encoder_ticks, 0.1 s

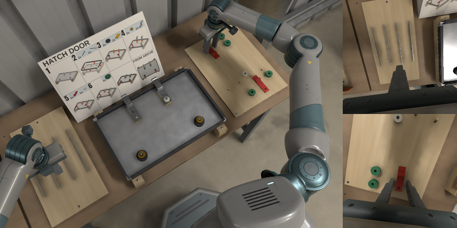R joints 84 47 -86 74 -94 88 19, 705 -407 19, 0 0 -100, -14 99 0, 41. L joints 97 64 -87 116 -83 97 -128, 519 370 137, 0 0 -100, 0 -100 0, 0. Torso joints 668. Base. Camera 139 155 1169, 31 -20 -93, -53 -85 0
3002,2581,1071,2885,981,3051,2259,41,3154,2781,1056,3365,1101,3150,589,0,668,0,0,2048

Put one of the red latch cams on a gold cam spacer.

2995,2582,1070,2885,978,3043,2259,41,3154,2781,1056,3365,1101,3150,589,0,668,0,0,2048
